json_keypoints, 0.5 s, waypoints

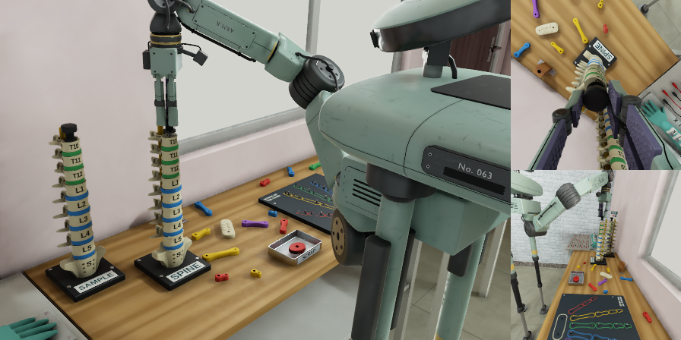R 683 121 400, 0 0 -100, -74 67 0, 30. Base. Camera -213 674 720, 68 -62 -39, -66 -75 3
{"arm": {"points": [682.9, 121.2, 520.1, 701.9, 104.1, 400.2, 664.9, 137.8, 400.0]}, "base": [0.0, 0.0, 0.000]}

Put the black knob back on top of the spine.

{"arm": {"points": [682.7, 121.4, 515.5, 697.3, 108.8, 395.6, 669.4, 133.1, 395.4]}}
